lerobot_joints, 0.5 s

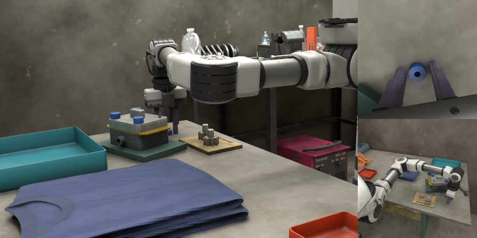R joints -28 90 84 109 88 95 -2, 664 -214 13, 0 -1 -100, -98 -18 0, 36. Torso joints 583. Base. Camera 696 1056 328, -5 -97 -22, -100 6 -6
{"j1.pos": -27.9, "j2.pos": 90.4, "j3.pos": 84.0, "j4.pos": 109.1, "j5.pos": 87.6, "j6.pos": 94.9, "j7.pos": -1.5, "grip.pos": 32, "t1.pos": 583.0, "forward.pos": 0.0, "left.pos": 0.0, "turn_left.pos": 0.0}

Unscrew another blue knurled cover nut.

{"j1.pos": -27.7, "j2.pos": 97.4, "j3.pos": 78.3, "j4.pos": 106.4, "j5.pos": 79.6, "j6.pos": 98.4, "j7.pos": 29.5, "grip.pos": 32, "t1.pos": 581.9, "forward.pos": -0.1, "left.pos": 0.2, "turn_left.pos": 0.0}
